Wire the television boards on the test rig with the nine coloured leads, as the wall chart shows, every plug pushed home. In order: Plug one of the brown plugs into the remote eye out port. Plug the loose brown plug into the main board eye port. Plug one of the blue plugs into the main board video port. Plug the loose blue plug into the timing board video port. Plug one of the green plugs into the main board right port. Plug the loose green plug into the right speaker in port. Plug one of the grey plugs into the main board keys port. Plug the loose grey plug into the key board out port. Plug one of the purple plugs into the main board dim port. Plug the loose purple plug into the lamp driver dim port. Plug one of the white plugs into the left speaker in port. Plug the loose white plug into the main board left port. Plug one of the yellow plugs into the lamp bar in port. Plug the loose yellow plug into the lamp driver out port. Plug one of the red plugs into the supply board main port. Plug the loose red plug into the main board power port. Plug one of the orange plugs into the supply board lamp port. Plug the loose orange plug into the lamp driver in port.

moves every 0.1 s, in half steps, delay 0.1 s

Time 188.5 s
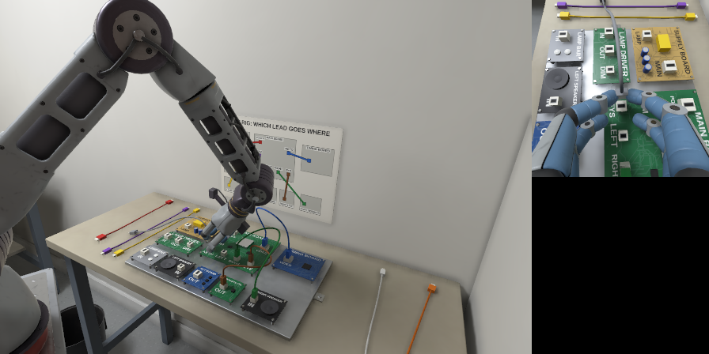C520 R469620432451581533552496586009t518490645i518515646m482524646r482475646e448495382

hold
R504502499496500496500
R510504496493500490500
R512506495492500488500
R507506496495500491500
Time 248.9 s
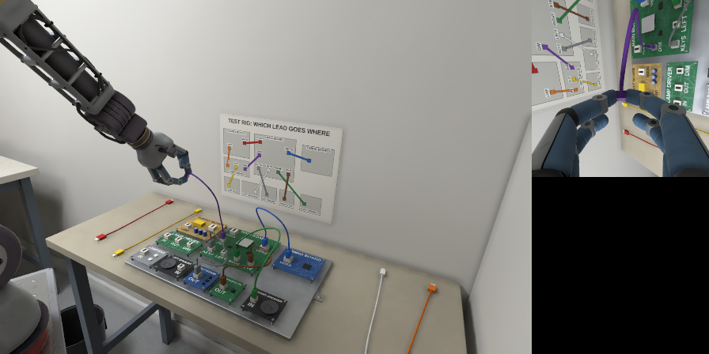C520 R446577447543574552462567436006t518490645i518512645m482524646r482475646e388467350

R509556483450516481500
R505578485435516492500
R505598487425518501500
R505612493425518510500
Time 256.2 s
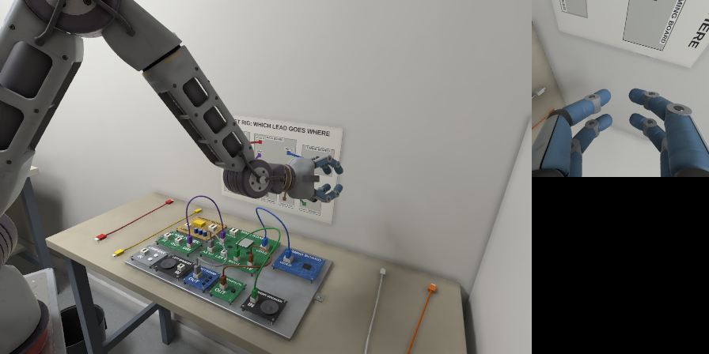C520 R548568422578521559494409540022t519481646i518519646m482520646r482481646e437483365

R617494482436448448500
R611498485434448446500
R599520490434450449500
R588556492434452455500
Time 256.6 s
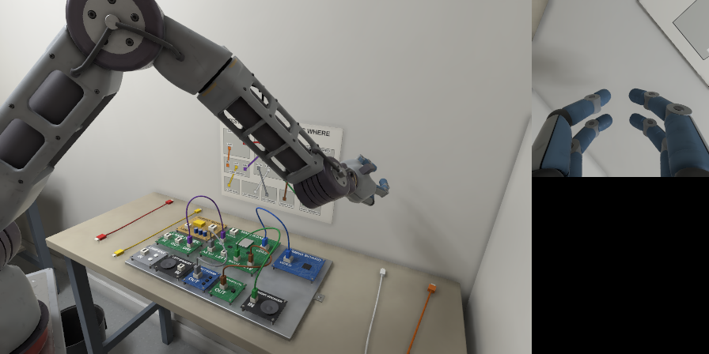C520 R571567419562525574447444563022t519481646i518519646m482520646r482481646e454494359

R568594497441456465500
R547622500451464480500
R528636501462472489500
R523636501466476493500
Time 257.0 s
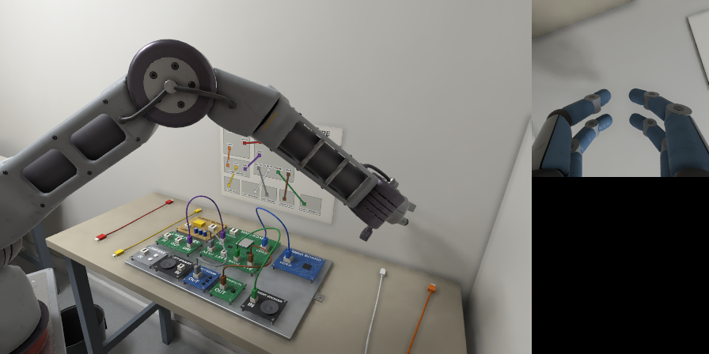C520 R583588419547542577421482559022t519481646i518519646m482520646r482481646e470511358

R518624502471478492500
R514602503475482493500
R510578502482486495500
R507554499487490495500
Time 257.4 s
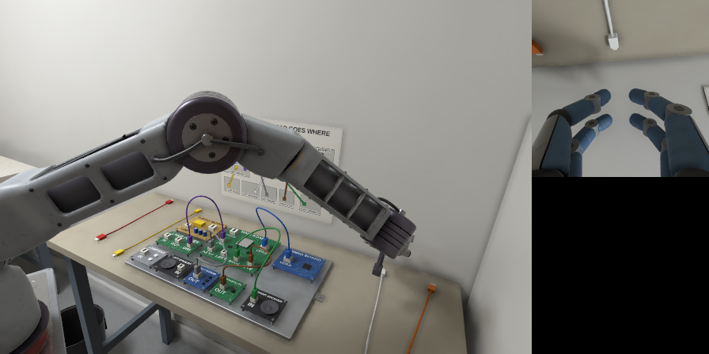C520 R586611419539555574413496548022t519481646i518519646m482520646r482481646e480527360

R504534499493494498500
hold
hold
R499500501
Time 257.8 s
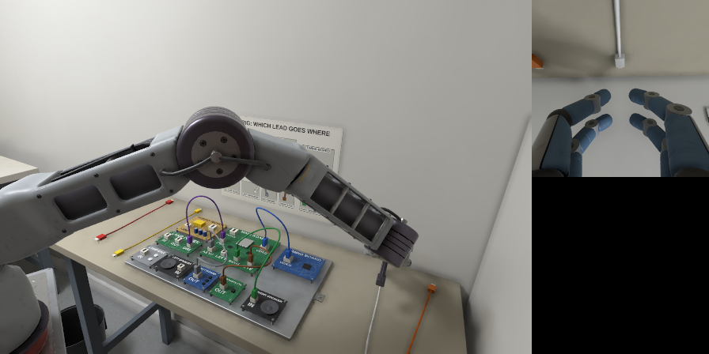C520 R587617419537557573411500545022t519481646i518519646m482520646r482481646e483533361

hold
R500502500
R499512499
R499524499497498500500
R497534497497496500500
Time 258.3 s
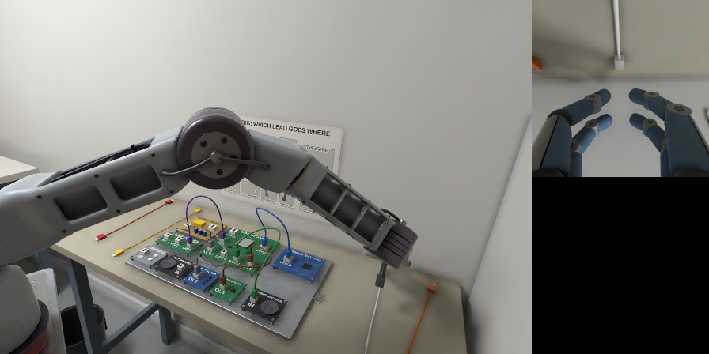C520 R586619419537558573411500545022t519481646i518519646m482520646r482481646e483533361

R497536497499494501500
R499540496
R499540499
R499530499500498500500
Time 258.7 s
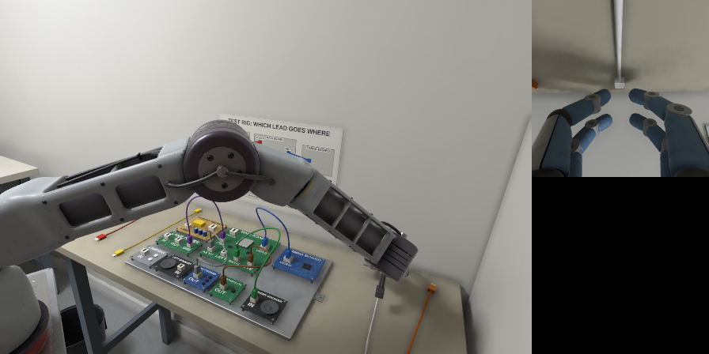C520 R586627418534559573409500542022t519481646i518519646m482520646r482481646e485538361

R500518500
hold
R500504500
hold
Rt500498500
Rt500498500
Rt500502500i500497500m500497500r500503500
Ri500496500m500496500r500504500
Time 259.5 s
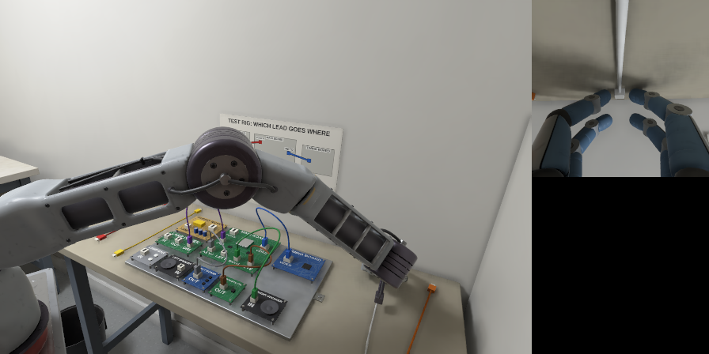C520 R586629418534559574409500542022t518481646i518519646m482520646r482481646e486541361

Rt500503500m500496500
Rt500504500i500495500m500496500r500504500
Ri500495500m500496500r500504500
Rt500504500i500495500m500496500r500504500
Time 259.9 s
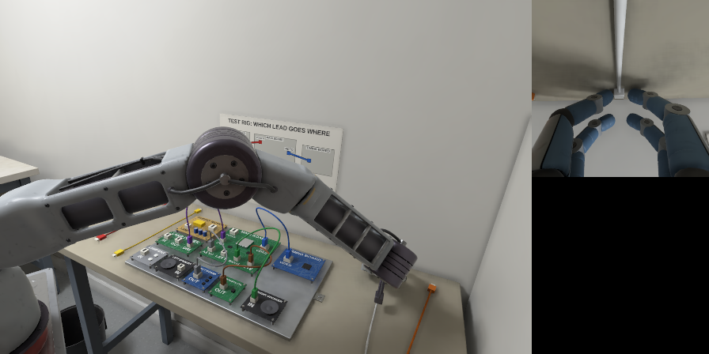C520 R586629418533559574409499542016t518485646i518517647m482515646r482485646e486541361

Rt500504500i500494499m500496500r500504500
Rt500504500m500496500r500504500
Rt500504500i500494499m500496500r500504500
Rt500499500i500499499m500495500r500504500
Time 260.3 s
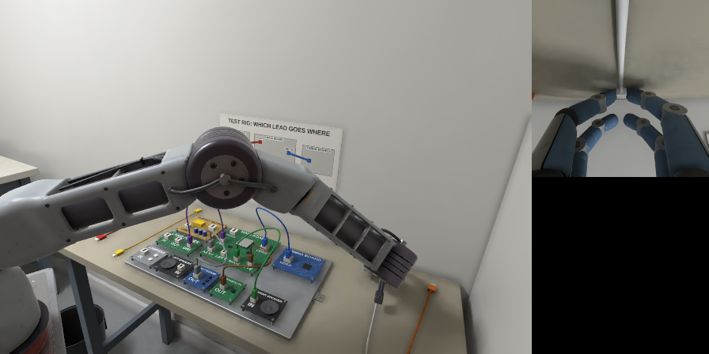C520 R586629418533559574409499542011t518488646i518515647m482511646r482490646e486541361

Rm500495500r500504500
Rm500495500r500504500
Rt500508497i500488495m500490495r500510495
Rt500523489i500468483m500472481r500529481
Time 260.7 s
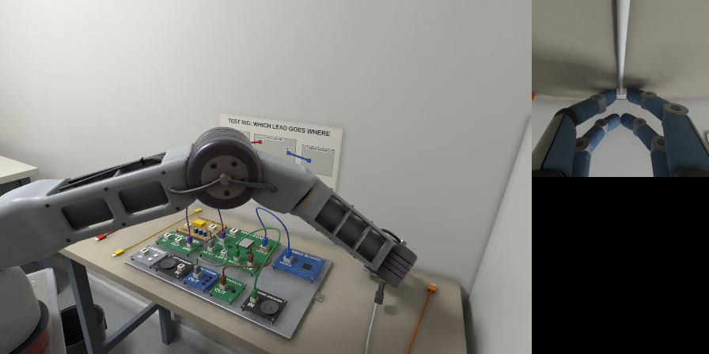C520 R586629418533559574409499542012t518488646i518516646m482507647r482493647e486541361

Rt500534478i500454467m500458464r500543464
Rt501536475i500452463m500456460r500544460
hold
Rt500534476i500452463
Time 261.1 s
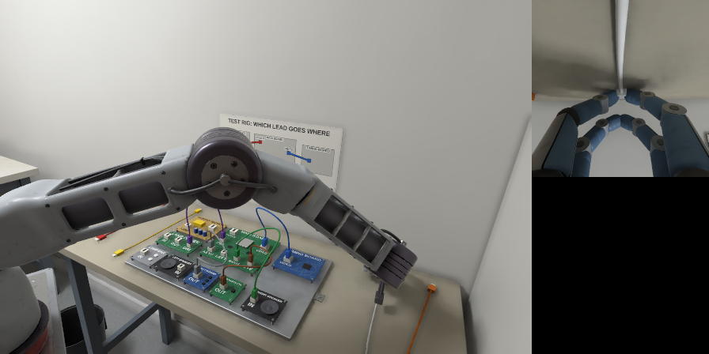C520 R586629418534559574409500542006t518491645i518513645m482504645r482495645e486541361

hold
hold
Rm500491494r500510494
Rm500512501r500488501
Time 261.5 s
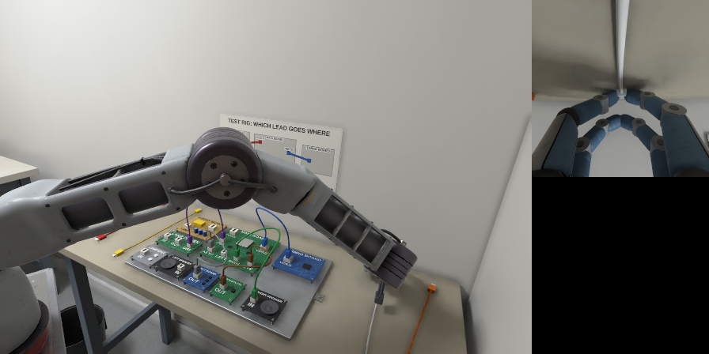C520 R586629418534559574409500542006t518491645i518513645m482504645r482495645e486541361

Rr500488501
Rm500514502r500486502
Rm500514502r500486502
hold
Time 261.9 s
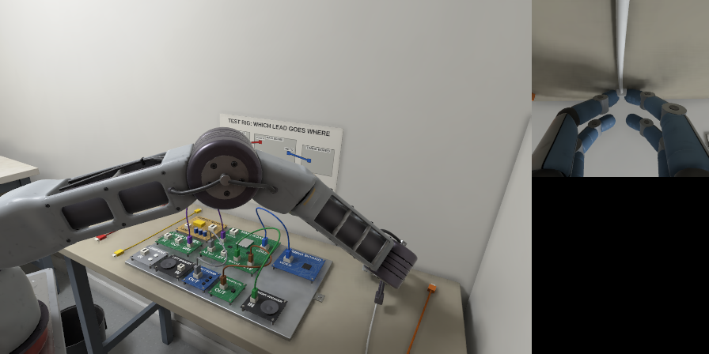C520 R586629418534559574409499542006t518491645i518513645m482517646r482483646e486541361

hold
hold
hold
R499496499
R496486496
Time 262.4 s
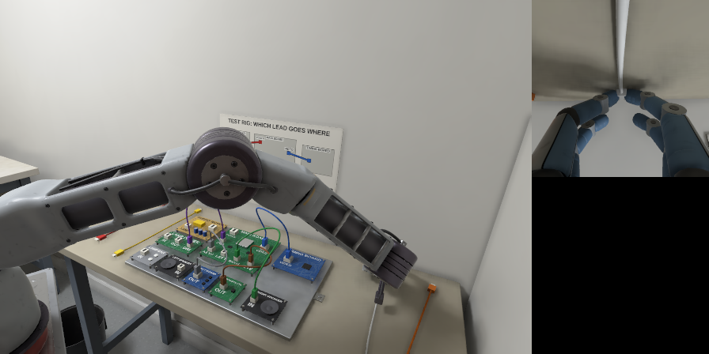C520 R586629418534559574409499542006t518491645i518513645m482524647r482476647e486541361

R496470493499502499500
R493454493
R490434495502506496500
R487410498502514493500
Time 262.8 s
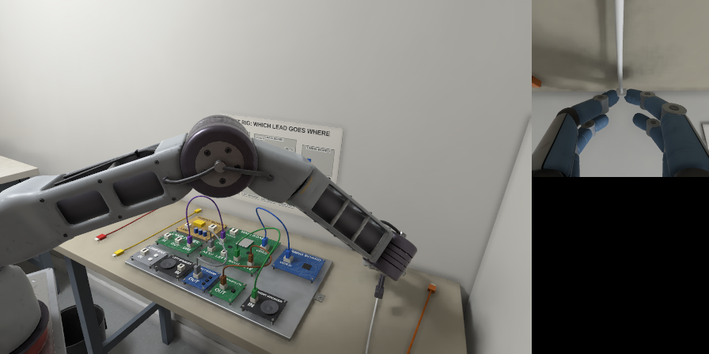C520 R585623417535559573410500543006t518491645i518513645m482524647r482476647e484536360

R484384504502530487500
R480368508499544484500
R477352502495556483500
R479344492491564487500
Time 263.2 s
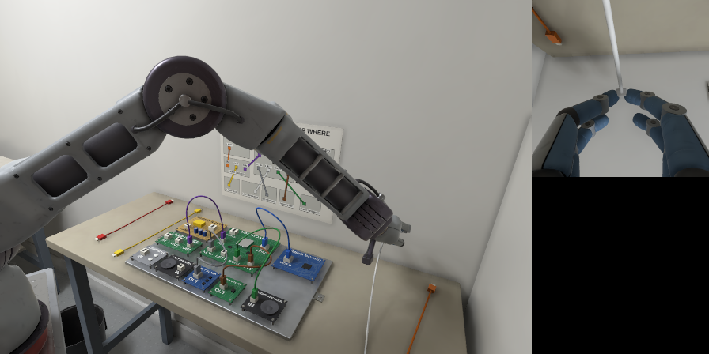C520 R582599417556554563422508562006t518491645i518513645m482524647r482476647e473515362

R480342475490568493500
R483348464492570500500
R485358454497570503500
R485368454501572501500
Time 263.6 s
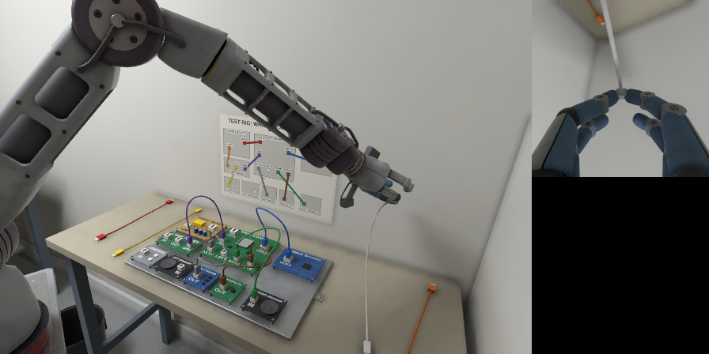C520 R579568411579554528459514590006t518491645i518513645m482524647r482475647e451492366

R484382465505566506500
R479396484508558514500
R472406505512544525500
R461404525514530530500
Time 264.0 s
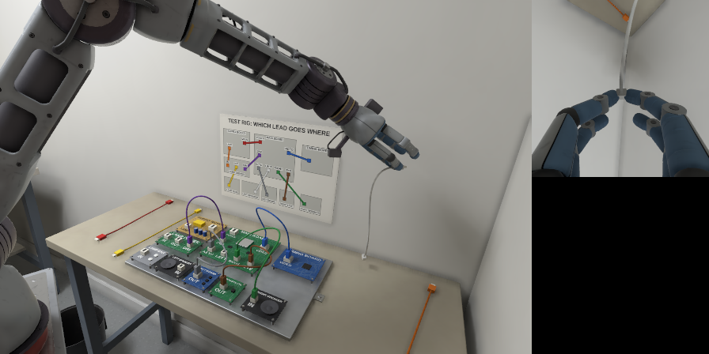C520 R575546404580560496499509600006t518491645i518513645m482524647r482475647e440485369

R447398543513514529500
R436396554507504526500
R423394549503496521500
R415396535499492520500
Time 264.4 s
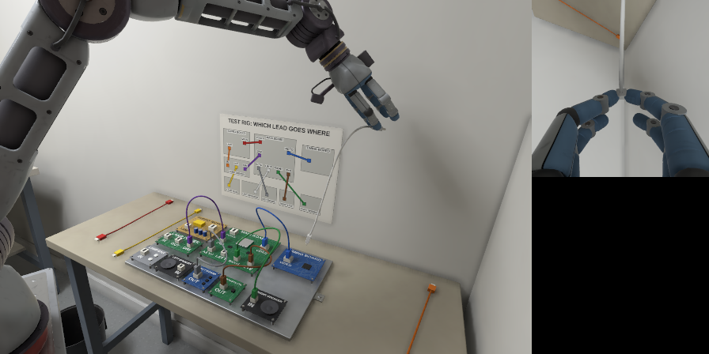C520 R563526412567574494506502600006t518491645i518513645m482524647r482475647e437484372

R406398510499494517500
R401406493501502518500
R395412483502512517500
R390422484501524516500
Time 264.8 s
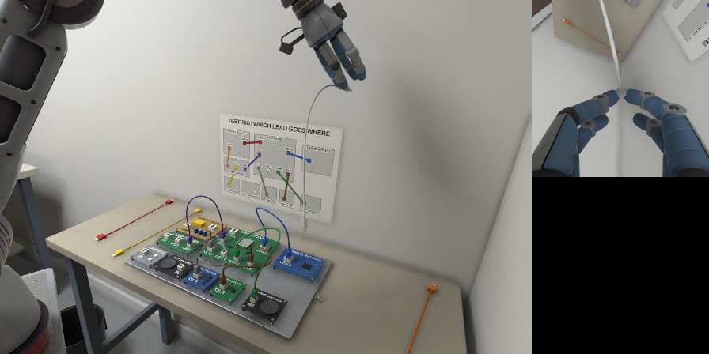C520 R543507414557582496504502600006t518491645i518513645m482524647r482475647e429480371

R381436498501536510500
R375452518501546501500
R367466541500546497500
R365480560500540494500
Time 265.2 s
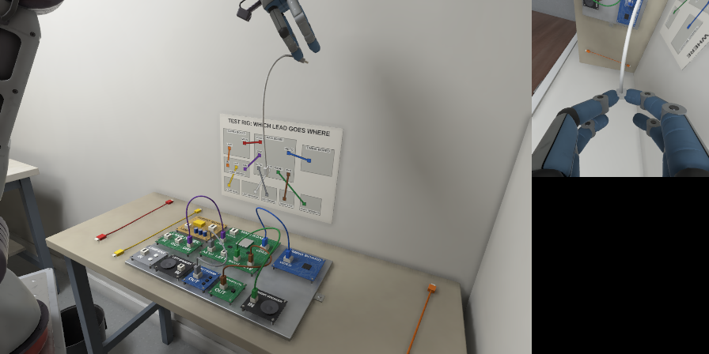C520 R518495415550585484528502596006t518491645i518513645m482524647r482475647e418475370

R367492571499532493500
R365502572497524494500
R368510567497518497500
R369518556499512499500
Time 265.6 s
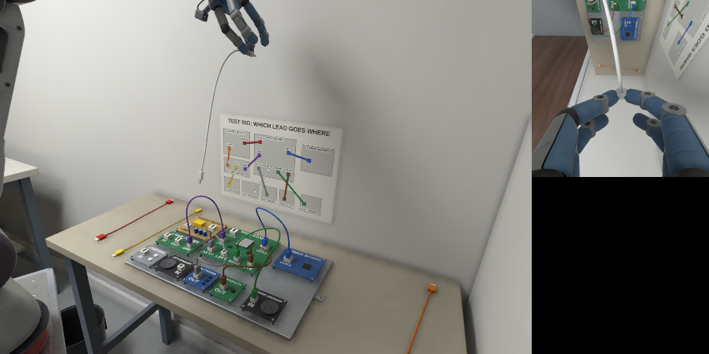C520 R490493428549583473546501589006t518491645i518513645m482524647r482475647e407473372

R372528547501510501500
R371534537504510504500
R374546535508514509500
R374556532512518510500
